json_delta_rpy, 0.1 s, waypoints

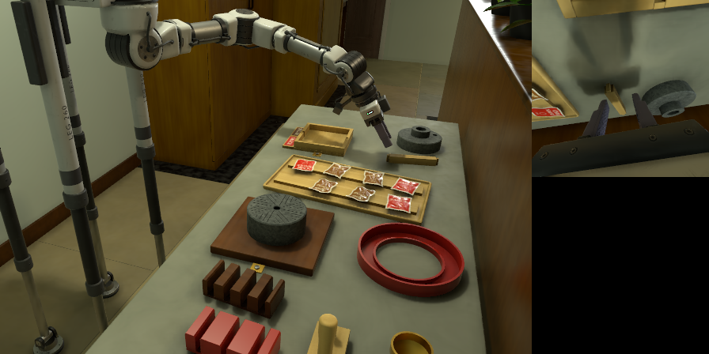R 844 247 58, 52 8 -85, -15 99 0, 42. Base. Camera 908 -909 522, -30 83 -47, 94 34 2

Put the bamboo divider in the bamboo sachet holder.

{"arm": {"position": {"x": -0.2, "y": 0.0, "z": 0.6}, "rotation": {"roll": 0.0, "pitch": 0.0, "yaw": 0.1}}, "base": {"forward": 0.0, "left": -0.1, "turn_left": 0.0}}
